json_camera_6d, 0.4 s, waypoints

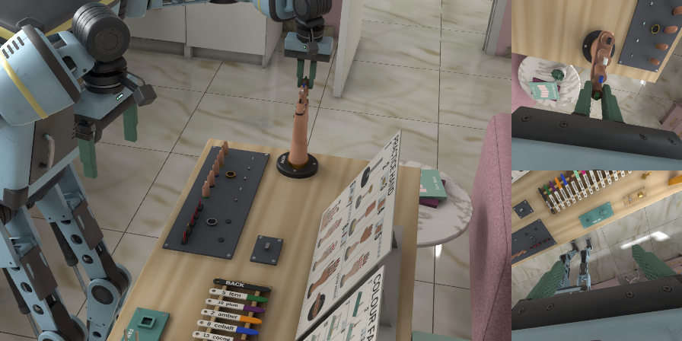R -234 -31 1229, -3 83 56, -39 51 -77, 110. L 125 -219 1894, -4 83 56, -98 -15 16, 16. Base. Camera 1100, 3 -83 -56
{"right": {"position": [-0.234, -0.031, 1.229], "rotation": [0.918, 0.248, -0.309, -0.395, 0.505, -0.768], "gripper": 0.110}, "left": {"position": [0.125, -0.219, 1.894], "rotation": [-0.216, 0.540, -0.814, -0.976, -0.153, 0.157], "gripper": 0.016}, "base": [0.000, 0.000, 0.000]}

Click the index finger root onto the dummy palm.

{"right": {"position": [-0.234, -0.031, 1.230], "rotation": [0.918, 0.248, -0.309, -0.395, 0.505, -0.768], "gripper": 0.110}, "left": {"position": [0.124, -0.211, 1.900], "rotation": [-0.219, 0.539, -0.813, -0.975, -0.155, 0.159], "gripper": 0.000}, "base": [0.000, 0.000, 0.000]}
